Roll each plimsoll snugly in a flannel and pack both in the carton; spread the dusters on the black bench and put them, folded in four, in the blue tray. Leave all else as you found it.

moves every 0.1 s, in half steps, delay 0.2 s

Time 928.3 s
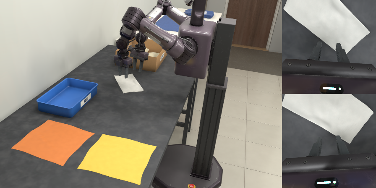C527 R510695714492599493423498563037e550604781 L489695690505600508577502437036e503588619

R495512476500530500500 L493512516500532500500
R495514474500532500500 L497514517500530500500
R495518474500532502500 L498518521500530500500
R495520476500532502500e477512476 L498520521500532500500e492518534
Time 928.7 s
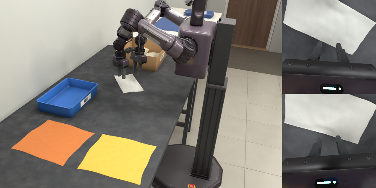C527 R509698709492600494440500580037e546606777 L487698693508599506560500420036e501592624

R496522480500530500500e479512477 L501520518500532500500e489524527
R497524486500530500500e482516483 L502524512500530500500
R498526490500528500500 L502526508500526502500
R501528496498516500500 L503528504500516502500
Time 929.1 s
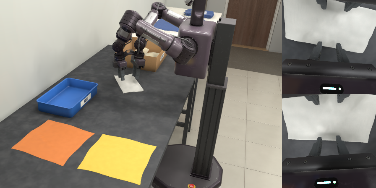C527 R508702705491599496458500591037e540609772 L486702697510599504542499409036e499595630

R502530500 L502530500e489528506
R502526500 L502526500e486534501
R502520500 L502520498e490526500
R502510498 L500510498e494516501
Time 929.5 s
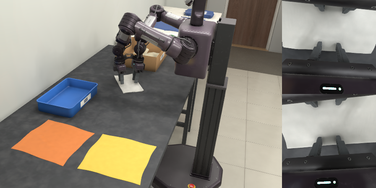C527 R507709704490599497470500596037e538614770 L486710698510599503529500404036e498599634

R502506500 L502508498500500500500
R502506500500500500500
R502506500500500500490 L502508498500500498490
hold
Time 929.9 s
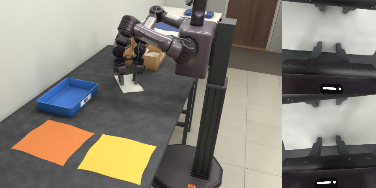C527 R507711704490599497470500595037e538615770 L486711698509600503529500404037e497602633

L502508498500500500500
hold
hold
hold
